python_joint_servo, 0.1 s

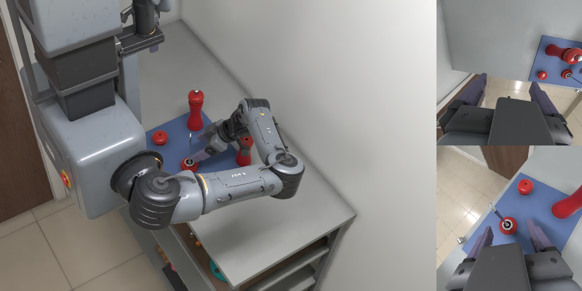R joints 75 12 -99 84 -59 23 27, 370 86 105, -45 45 -77, 70 71 1, 75. L joints -21 114 17 117 -74 17 128, 383 444 279, 0 0 -100, 0 -100 0, 94. Torso joints 587. Base. Camera -275 -870 1566, 38 50 -78, 84 -54 6
right.servo_j([1.317, 0.217, -1.725, 1.457, -1.033, 0.399, 0.465])
right.gripper.move(0.075)
left.servo_j([-0.369, 1.995, 0.299, 2.049, -1.294, 0.302, 2.234])
left.gripper.move(0.094)
torso.move(0.587)
base.move(0.000, 0.000, 0.000)

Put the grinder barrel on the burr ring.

right.servo_j([1.379, 0.270, -1.696, 1.511, -1.046, 0.352, 0.592])
right.gripper.move(0.080)
left.servo_j([-0.366, 1.997, 0.300, 2.049, -1.297, 0.305, 2.234])
torso.move(0.585)
